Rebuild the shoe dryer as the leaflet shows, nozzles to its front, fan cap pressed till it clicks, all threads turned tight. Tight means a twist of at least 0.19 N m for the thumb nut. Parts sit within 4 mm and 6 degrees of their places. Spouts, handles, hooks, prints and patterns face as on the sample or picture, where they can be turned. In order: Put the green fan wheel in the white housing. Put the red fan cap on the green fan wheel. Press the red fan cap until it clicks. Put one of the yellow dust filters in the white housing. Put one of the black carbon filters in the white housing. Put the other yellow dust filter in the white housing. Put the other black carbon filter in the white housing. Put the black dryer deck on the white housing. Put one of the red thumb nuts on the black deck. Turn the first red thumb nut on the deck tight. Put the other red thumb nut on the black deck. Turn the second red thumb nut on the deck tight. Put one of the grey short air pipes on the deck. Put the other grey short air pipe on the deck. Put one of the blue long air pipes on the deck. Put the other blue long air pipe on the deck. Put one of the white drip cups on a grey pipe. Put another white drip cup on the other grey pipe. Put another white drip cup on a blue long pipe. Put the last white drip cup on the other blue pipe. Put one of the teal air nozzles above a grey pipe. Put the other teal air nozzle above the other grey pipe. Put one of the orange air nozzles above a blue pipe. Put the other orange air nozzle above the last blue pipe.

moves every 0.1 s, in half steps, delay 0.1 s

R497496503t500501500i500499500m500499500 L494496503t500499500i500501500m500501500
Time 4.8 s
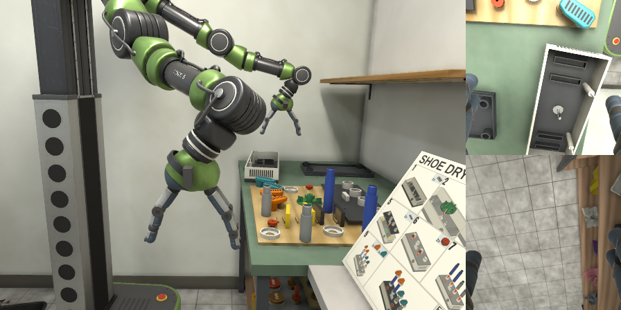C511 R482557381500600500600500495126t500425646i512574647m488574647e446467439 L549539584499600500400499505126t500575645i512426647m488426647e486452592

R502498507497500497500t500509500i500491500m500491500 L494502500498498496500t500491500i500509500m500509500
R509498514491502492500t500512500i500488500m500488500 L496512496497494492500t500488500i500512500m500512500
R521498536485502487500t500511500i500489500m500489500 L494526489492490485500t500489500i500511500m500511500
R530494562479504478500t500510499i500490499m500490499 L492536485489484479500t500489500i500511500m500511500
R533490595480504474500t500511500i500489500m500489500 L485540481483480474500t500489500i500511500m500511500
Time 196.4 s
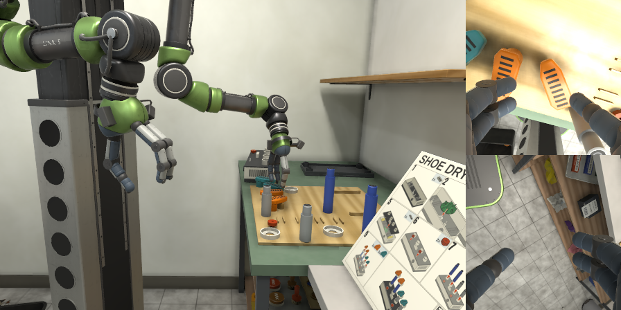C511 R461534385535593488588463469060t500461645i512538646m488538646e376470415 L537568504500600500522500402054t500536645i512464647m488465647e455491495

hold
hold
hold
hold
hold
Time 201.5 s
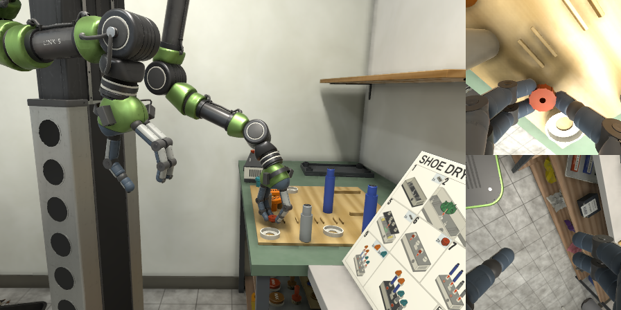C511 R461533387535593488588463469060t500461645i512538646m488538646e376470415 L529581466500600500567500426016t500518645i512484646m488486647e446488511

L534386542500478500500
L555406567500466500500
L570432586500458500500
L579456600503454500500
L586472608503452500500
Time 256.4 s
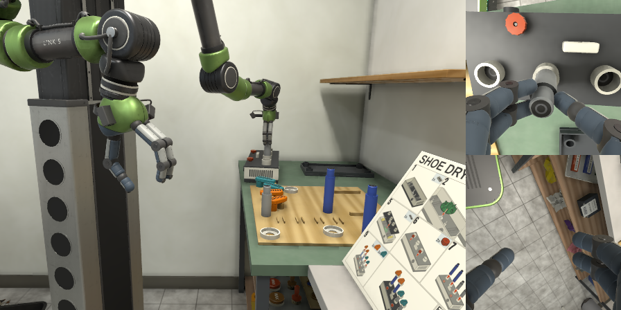C511 R461533387535593488588463469060t500461645i512538646m488538646e376470415 L539553609498600492521508597018t500520644i512484647m488485644e488487526

L497432489500498500500t500512501i500485500m500485502
L496414475500496500500i500488500
L490416442501490501500m500492501
L486436406501484501500
L483462379501480501500
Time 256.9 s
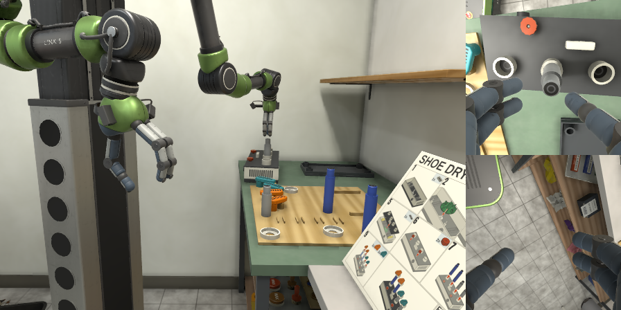C511 R461533387535593488588463469060t500461645i512538646m488538646e376470415 L538540604498600493518508598045t500532645i512470647m488470646e485489520

L481480366503478500500m500499500
L483494362503480500500
L484504361503480500500
L488510362501484501500
L490516363501486501500
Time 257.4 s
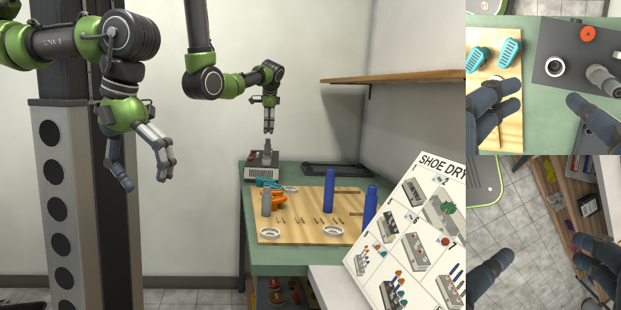C511 R461533387535593488588463469060t500461645i512538646m488538646e376470415 L536536579499600495504505600046t500532645i512469647m488469646e475492505

L495520363
L500524364501494499500
L502528364501498499500
L504532365501500499500
L501532365500504500500
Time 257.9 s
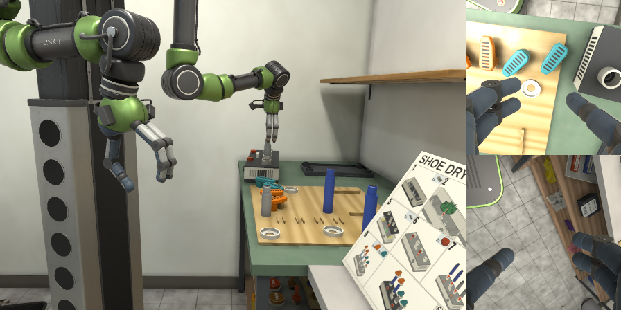C511 R461533387535593488588463469060t500461645i512538646m488538646e376470415 L535541548499600497498503600046t500532645i512469647m488469646e457491495

L498532366501506499500
L493530366501508499500
L485528365501510499500
L480524365499512499500
L476522367499514499500
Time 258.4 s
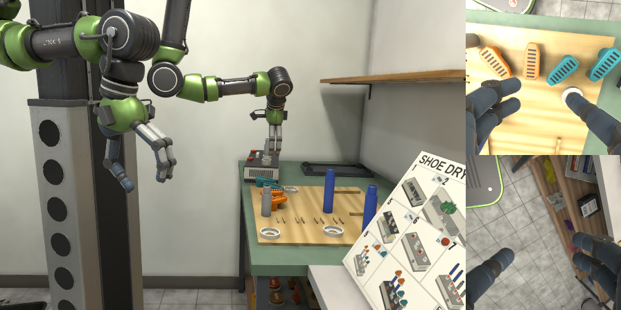C511 R461533387535593488588463469060t500461645i512538646m488538646e376470415 L534547521500600500502500600046t500532645i512469647m488469646e447489500

L470522367499518499500
L467524370500522500500
L468530375500522500500
L471536389500522500500
L480542422
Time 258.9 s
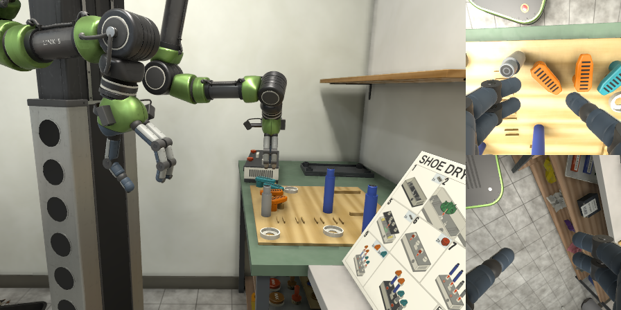C511 R461533387535593488588463469060t500461645i512538646m488538646e376470415 L528552494501600501516499599046t500532645i512469647m488469646e447489512

L488544457
L495534482
L500518494
L501506499499502501500
L500500500
